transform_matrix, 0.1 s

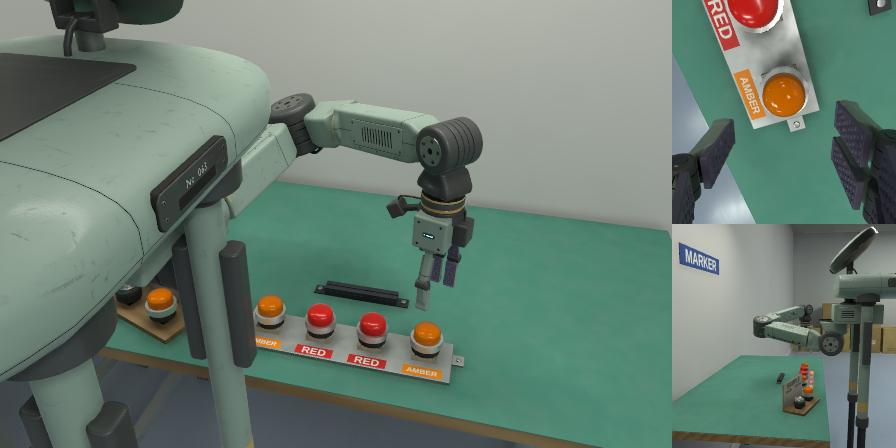R 366 -378 152, 0 -1 -100, 95 -31 0, 67. Base. Camera -377 -400 716, 83 20 -52, 24 -97 1
matrix: 0.305 0.952 0.000 0.366 0.952 -0.305 -0.009 -0.378 -0.008 0.003 -1.000 0.152; gripper: 0.067
base: 0.000 0.000 0.000

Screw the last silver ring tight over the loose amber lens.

matrix: 0.305 0.952 -0.001 0.366 0.952 -0.305 -0.005 -0.378 -0.005 0.001 -1.000 0.169
